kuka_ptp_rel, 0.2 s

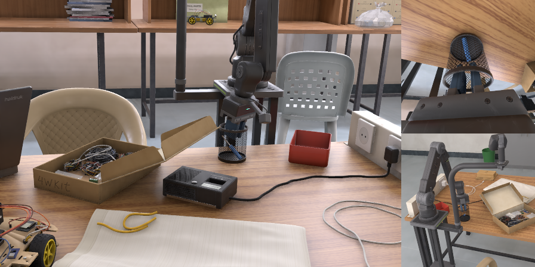R joints 10 30 137 -23 23 157, 255 -119 830, -18 -13 -97, 57 -82 0, 13. Camera 1523 -513 1249, -93 22 -31, 22 98 3

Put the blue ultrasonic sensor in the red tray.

PTP_REL {A1 -0.21, A2 -4.30, A3 -0.11, A4 3.33, A5 4.15, A6 -3.47}
